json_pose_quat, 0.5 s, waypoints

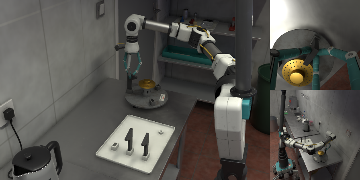R 634 -364 145, 1 2 -100, 16 -99 -2, 8, tips 0 -15 199, 5 6 198, -5 6 198. Base. Camera 37 989 897, 34 -80 -50, -92 -40 2
{"arm": {"position": [0.634, -0.364, 0.145], "rotation": [0.011, -0.997, -0.083, -0.004], "gripper": 0.008, "thumb": [0.000, -0.015, 0.199], "index": [0.005, 0.006, 0.198], "middle": [-0.005, 0.006, 0.198]}, "base": [0.000, 0.000, 0.000]}

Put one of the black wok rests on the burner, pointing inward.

{"arm": {"position": [0.634, -0.365, 0.143], "rotation": [0.012, -0.997, -0.082, -0.004], "gripper": 0.027, "thumb": [0.000, -0.023, 0.199], "index": [0.017, 0.010, 0.199], "middle": [-0.017, 0.011, 0.199]}}
